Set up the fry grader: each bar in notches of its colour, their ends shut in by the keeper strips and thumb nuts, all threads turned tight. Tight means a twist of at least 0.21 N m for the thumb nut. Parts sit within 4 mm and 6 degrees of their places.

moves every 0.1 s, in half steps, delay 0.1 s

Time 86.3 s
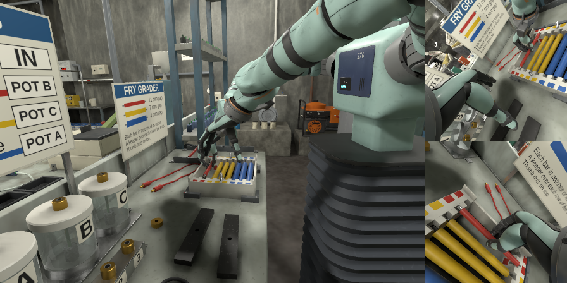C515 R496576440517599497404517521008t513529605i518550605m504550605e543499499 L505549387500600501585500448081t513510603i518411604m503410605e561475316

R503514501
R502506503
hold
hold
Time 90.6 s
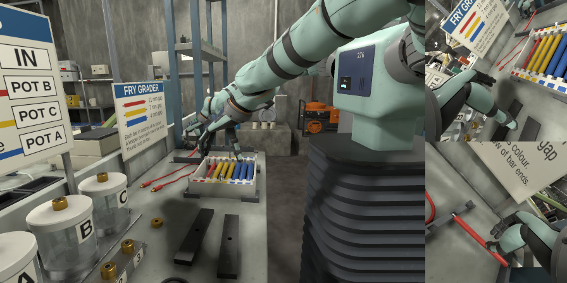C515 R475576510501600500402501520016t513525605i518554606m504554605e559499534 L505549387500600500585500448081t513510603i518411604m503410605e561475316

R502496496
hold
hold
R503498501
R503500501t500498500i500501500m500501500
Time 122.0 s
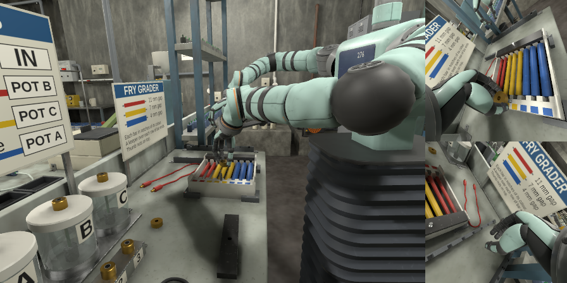C515 R506550490500600500401500485016t513525605i518553605m503554605e574485549 L508562414500600499550499414023t513481605i518446605m504445605e554511327

L518496602501520502500
L518496602502520499500
L518496602502520499500
L520496601501520502500
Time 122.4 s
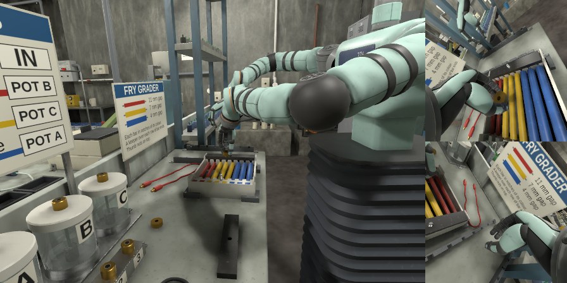C515 R506550490500600500401500485016t513525605i518553605m503554605e574485549 L512562438500600499536499407023t513481605i518446605m504445605e545513345

L519496600501520502500
L516496592501520502500
L514500570501520502500
L510504541501518502500
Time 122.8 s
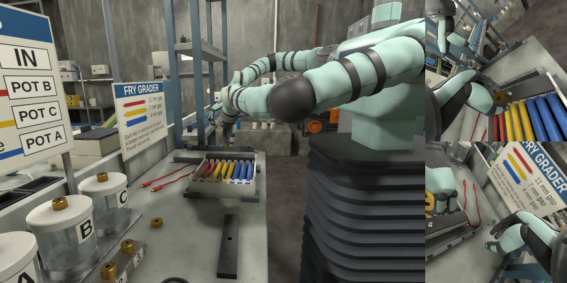C515 R506550490500600500401500485016t513525605i518553605m503554605e574485549 L515562459500600499521499402023t513481605i518446605m504445605e541514365

L505502516
L501498502
hold
hold
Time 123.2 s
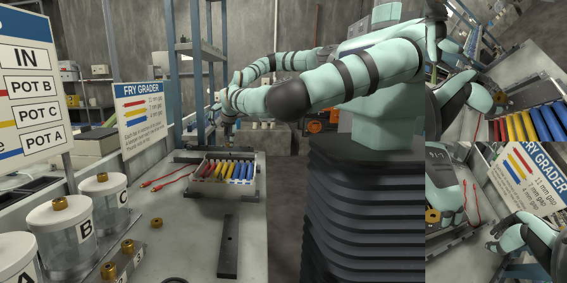C515 R506550490500600500401500485016t513525605i518553605m503554605e574485549 L515563463499600499515499401023t513481605i518446605m504445605e541515371

Lt502488498m499502500
L503496498500502500500
L503504498502502499500
L502516499502500496500
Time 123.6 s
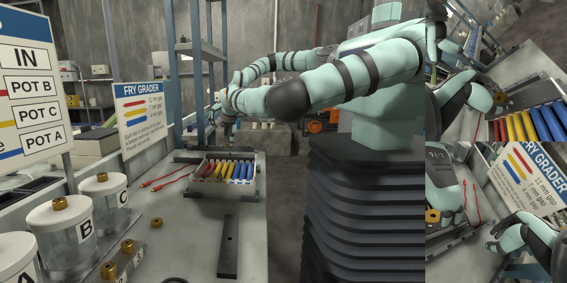C515 R506550490500600500401500485016t513525605i518553605m503554605e574485549 L516563463499600499514499401023t513481605i518446605m503445605e541515371

L502520499502500496500
L502518496
L503516498
L502516499
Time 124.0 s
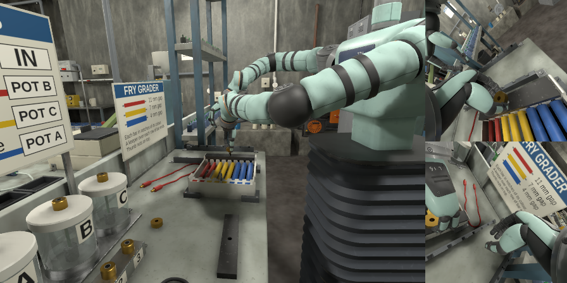C515 R506550490500600500401500485016t513525605i518553605m503554605e574485549 L516568464502600501514500401023t513481605i518446605m503445605e543518372

L502510499
L503502498
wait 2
Lt501491498i500507498m500501500
Lt500497500i500502500m500501500
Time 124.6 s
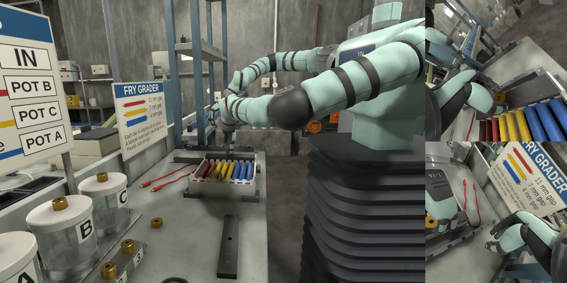C515 R506550490500600500401500485016t513525605i518553605m503554605e574485549 L516570464501600500514500401024t513482605i518445606m503446606e543519372

L502498499t500501500i500499500m500499500
Lt500501500i500499500m500498500
Lt500502500i500498500m500497500
Lt500502500i500497500m500497500
L503496498t500504500i500493500m500494500
Lt500503500
Lt500500499i500496500m501496500
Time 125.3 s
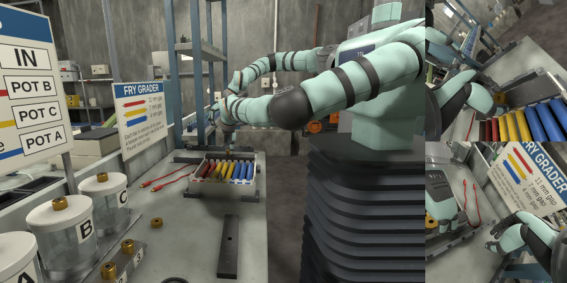C515 R506550490500600500401500485016t513525605i518553605m503554605e574485549 L516570464501600500514500401031t513485605i518442606m503442605e543519372

Lt500498500
hold
Lt500498500
L502492496502498499500
L502478484502494499500
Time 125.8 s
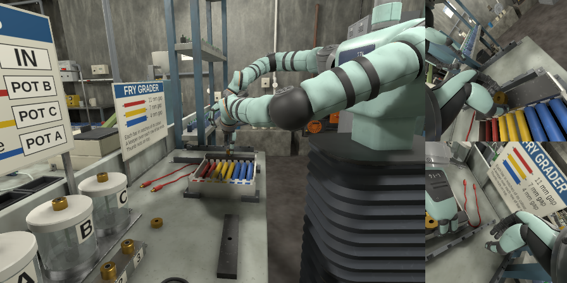C515 R506550490500600500401500485016t513525605i518553605m503554605e574485549 L516570464502600501515500401034t513484605i518438606m504438606e543519372

L500470467500490500500
L496478438498480501500
L493490412500472500500
L494496402500468500500
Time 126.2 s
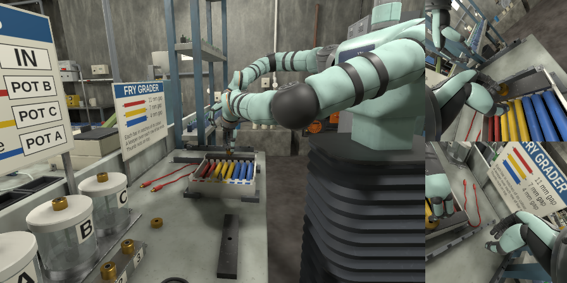C515 R506550490500600500401500485016t513525605i518553605m503554605e574485549 L515566454501600501526500404033t513483605i518438606m504438606e542517364

L494498399499466498500
L494498399499466498500
L494498402500468500500
L494498402498468501500
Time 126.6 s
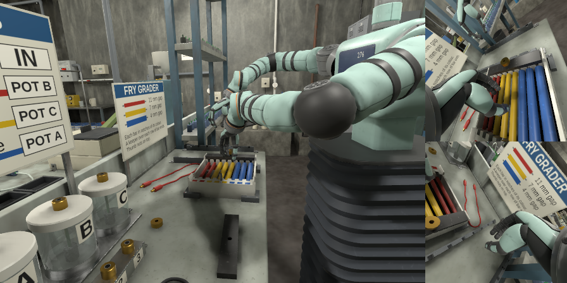C515 R506550490500600500401500485016t513525605i518553605m503554605e574485549 L513566432501600501550501414033t513483605i518438606m504438606e547516343

L494498402497466499500
L494498402499466498500
L493496400500468500500
L493498400500468500500
